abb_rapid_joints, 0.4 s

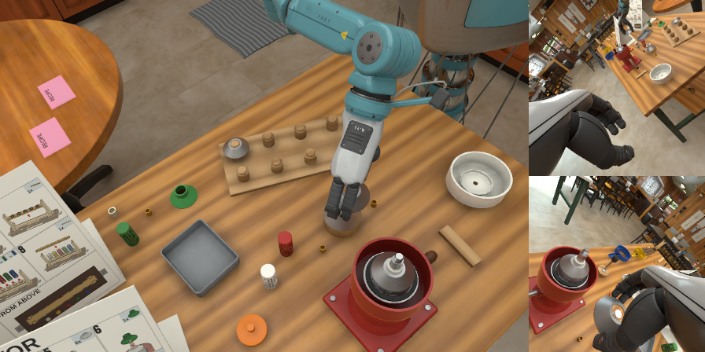R joints 63 68 -50 97 46 -84 64, 536 -482 225, 0 0 -100, 75 -66 0, 60, tips 15 9 125, 24 84 126, 7 84 126. L joints 102 66 -79 104 110 -71 -22, 474 262 337, 0 0 -100, -50 87 0, 28, tips 15 -26 124, 24 -68 125, 6 -68 125. Torso joints 316. Base. Camera 863 -625 788, -57 2 -82, 17 98 -10
T_ROB_R: MoveAbsJ [63.3,67.6,-49.5,97.0,45.7,-83.8,63.9], vmax, fine, tool0;
T_ROB_R: g_MoveTo 60.4;
T_ROB_R: Set_thumb [15.4,8.8,124.5];
T_ROB_R: Set_index [23.9,84.2,125.7];
T_ROB_R: Set_middle [6.5,84.1,125.7];
T_ROB_L: MoveAbsJ [102.4,66.2,-78.8,103.7,109.8,-70.8,-21.7], vmax, fine, tool0;
T_ROB_L: g_MoveTo 27.5;
T_ROB_L: Set_thumb [15.3,-25.6,124.4];
T_ROB_L: Set_index [24.2,-67.8,125.0];
T_ROB_L: Set_middle [6.5,-68.4,125.1];
Set_torso [316.4];
Set_base [0.0,0.0,0.0];

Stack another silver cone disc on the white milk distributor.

T_ROB_R: MoveAbsJ [72.6,53.6,-50.4,80.9,40.2,-86.8,57.1], vmax, fine, tool0;
T_ROB_R: g_MoveTo 57.6;
T_ROB_R: Set_thumb [15.2,10.2,124.5];
T_ROB_R: Set_index [23.9,84.7,125.7];
T_ROB_R: Set_middle [6.5,83.0,125.3];
T_ROB_L: MoveAbsJ [102.4,66.2,-78.8,103.7,109.9,-70.8,-21.8], vmax, fine, tool0;
